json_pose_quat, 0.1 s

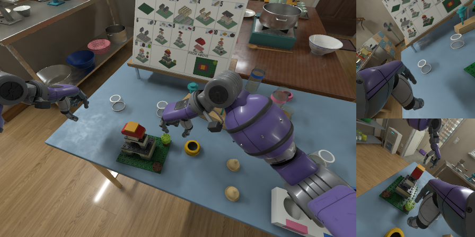R 448 9 853, 0 2 -100, 25 97 2, 27, tips 15 18 124, 15 76 125, 7 44 66, -10 41 58. L 531 340 859, 0 0 -100, -97 26 0, 27, tips 14 -18 124, 15 -76 125, 7 -43 74, -10 -41 66. Base. Head 0 52. Camera 170 0 1279, 62 0 -79, 0 -100 0
{"right": {"position": [0.448, 0.009, 0.853], "rotation": [0.001, -0.127, -0.992, -0.010], "gripper": 0.027, "thumb": [0.015, 0.018, 0.124], "index": [0.015, 0.076, 0.125], "middle": [0.007, 0.044, 0.066], "ring": [-0.010, 0.041, 0.058]}, "left": {"position": [0.531, 0.340, 0.859], "rotation": [0.000, 0.608, -0.794, 0.003], "gripper": 0.027, "thumb": [0.014, -0.018, 0.124], "index": [0.015, -0.076, 0.125], "middle": [0.007, -0.043, 0.074], "ring": [-0.010, -0.041, 0.066]}, "base": [0.000, 0.000, 0.000], "head": [-0.001, 0.906]}

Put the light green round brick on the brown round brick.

{"right": {"position": [0.433, -0.037, 0.881], "rotation": [0.003, -0.127, -0.992, -0.009], "gripper": 0.040, "thumb": [0.015, 0.008, 0.124], "index": [0.015, 0.085, 0.125], "middle": [0.006, 0.043, 0.073], "ring": [-0.010, 0.040, 0.064]}, "left": {"position": [0.531, 0.339, 0.859], "thumb": [0.014, -0.017, 0.124], "ring": [-0.010, -0.041, 0.065]}}
